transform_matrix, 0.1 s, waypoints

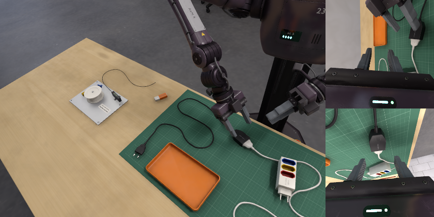R 445 -84 931, 15 56 -81, -92 38 10, 65. L 447 1 1030, 64 -60 -48, -48 18 -86, 36. Base. Camera 928 0 1584, -51 -44 -74, -51 85 -15
right matrix: -0.364 -0.920 0.145 0.445 -0.735 0.380 0.562 -0.084 -0.572 0.098 -0.815 0.931; gripper: 0.065
left matrix: -0.605 -0.476 0.638 0.447 -0.778 0.184 -0.600 0.001 0.168 -0.860 -0.482 1.030; gripper: 0.036
base: 0.000 0.000 0.000

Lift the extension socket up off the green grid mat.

right matrix: -0.343 -0.910 0.235 0.441 -0.744 0.416 0.523 -0.081 -0.573 0.005 -0.820 0.893
left matrix: -0.610 -0.475 0.634 0.448 -0.776 0.194 -0.601 0.001 0.163 -0.858 -0.487 1.030
